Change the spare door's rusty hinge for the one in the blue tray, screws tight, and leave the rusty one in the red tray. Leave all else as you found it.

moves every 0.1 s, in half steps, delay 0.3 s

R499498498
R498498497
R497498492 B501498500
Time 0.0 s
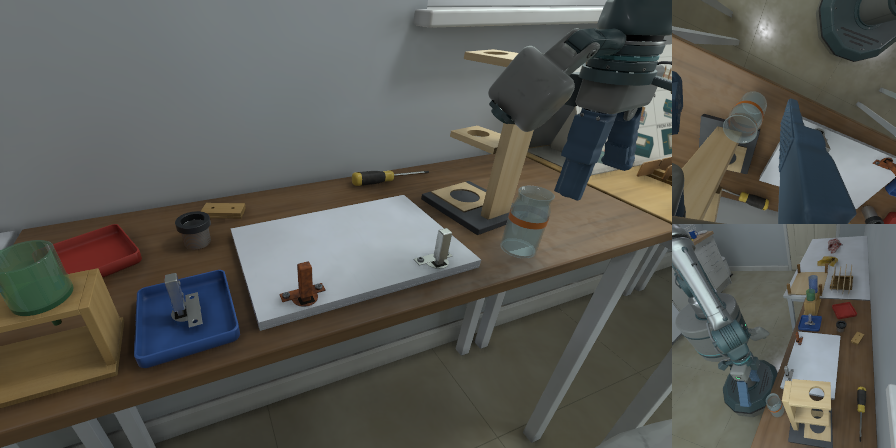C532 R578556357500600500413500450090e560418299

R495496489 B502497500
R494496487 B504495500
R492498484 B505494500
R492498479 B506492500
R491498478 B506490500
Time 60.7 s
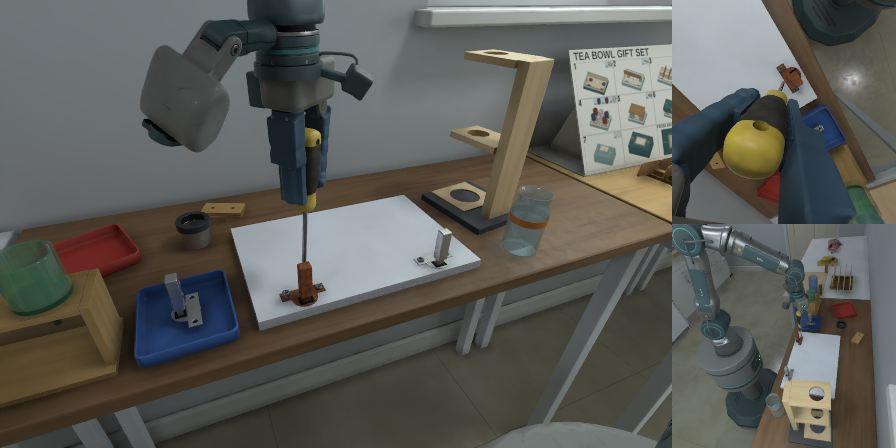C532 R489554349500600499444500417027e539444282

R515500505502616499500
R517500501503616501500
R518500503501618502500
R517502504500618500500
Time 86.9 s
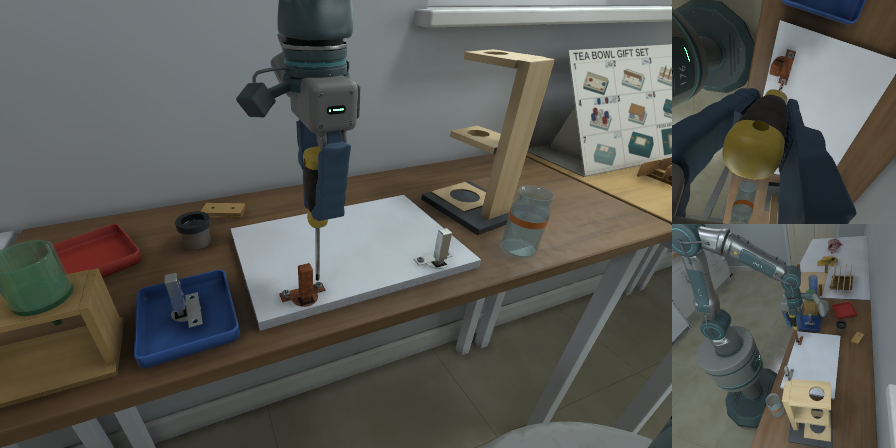C532 R496556349500600500480500598026e541444281

R499510498500490500500
R500506500500472500500
R498504501500434500500
R498504501500398500500
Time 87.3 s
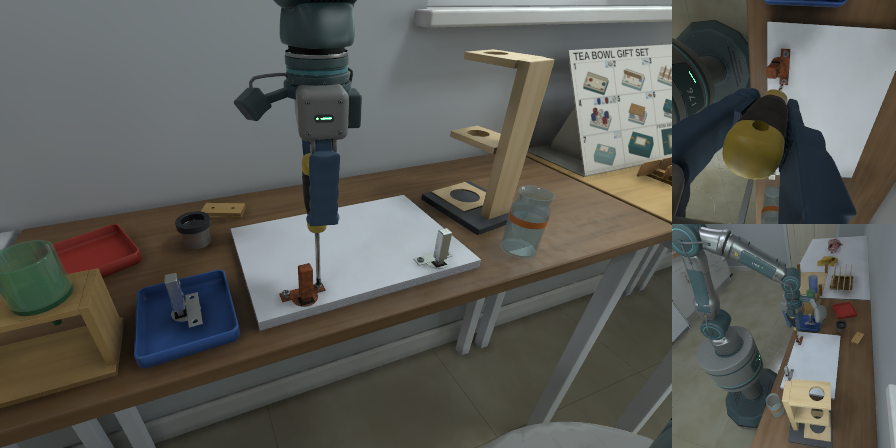C532 R496558349500600500486500599026e540444282

R496504500500378500500
R496504500500372500500
R496504498500372500500
R498504497501372502500
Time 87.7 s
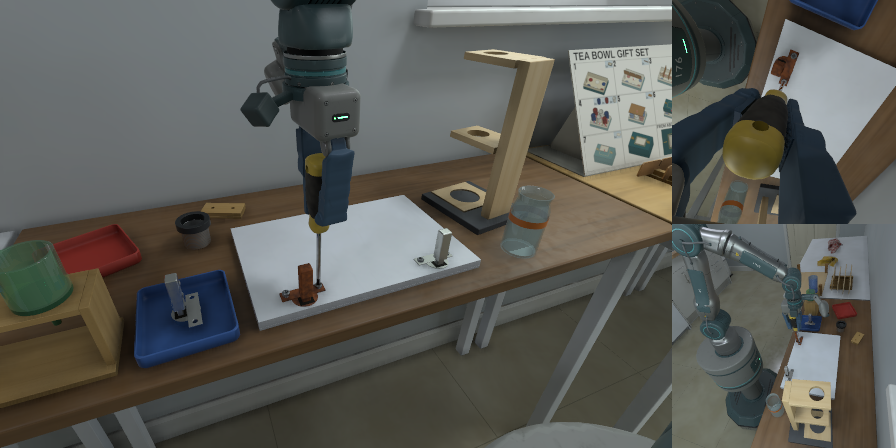C532 R495558349501600500439501579026e540444282

R501504497499372503500
R498504497498372501500
R497504495499372498500
R498502494500372500500
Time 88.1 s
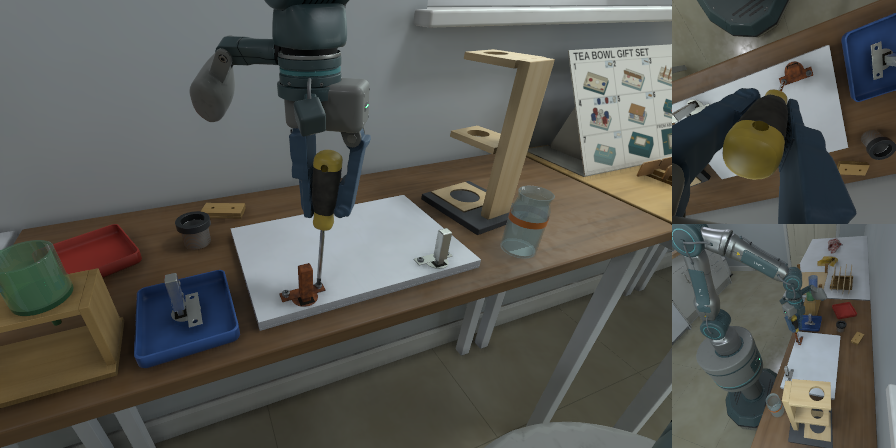C532 R494558349501600500401501515026e540444282

R500502493500372500500
R502502496498372501500
R501502494499372498500
R501502494499374498500
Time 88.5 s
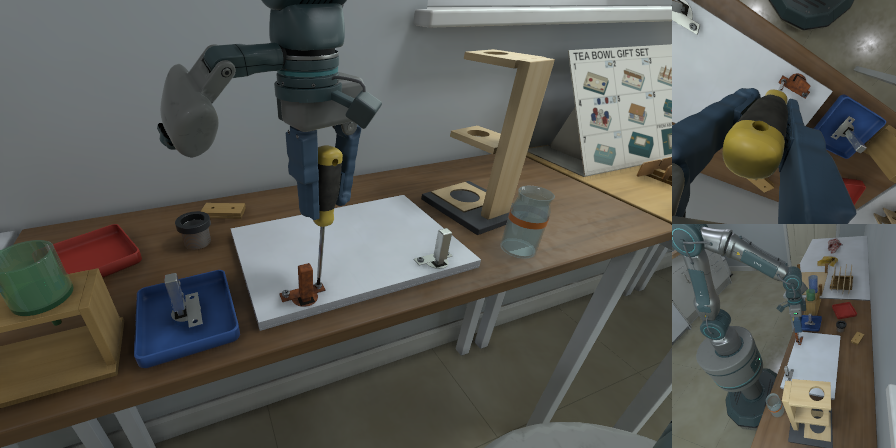C532 R494558349500600500434500425026e540444282

R503502493502374499500
R504502495500372500500
R507502496500372500500
R508502497500372500500
